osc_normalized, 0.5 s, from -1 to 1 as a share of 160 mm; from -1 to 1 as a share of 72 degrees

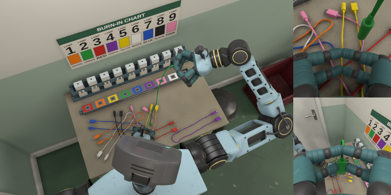R 361 -227 1326, 28 87 -40, 95 -30 1, 0, tips 19 -4 108, 19 6 108, -19 13 108, -19 -13 108. L 349 -108 812, 60 -41 -69, -57 -82 -1, 0, tips 19 4 107, 19 -5 108, -19 -6 108, -19 5 108. Base. Camera -40 17 2125, 39 -14 -91, -36 -93 -1

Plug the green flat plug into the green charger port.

[-0.002, -0.002, 0.032, 0.008, -0.002, 0.001, 1.00, 0.000, 0.000, 0.000, 0.000, 0.000, 0.000, 0.000, 0.000, 0.000, 0.000, 0.000, 0.000, 0.000, 0.000, 0.000, 0.000, 0.000, 0.000, 1.00, 0.000, 0.000, 0.000, 0.000, 0.000, 0.000, 0.000, 0.000, 0.000, 0.000, 0.000, 0.000, 0.000, 0.000, 0.000]
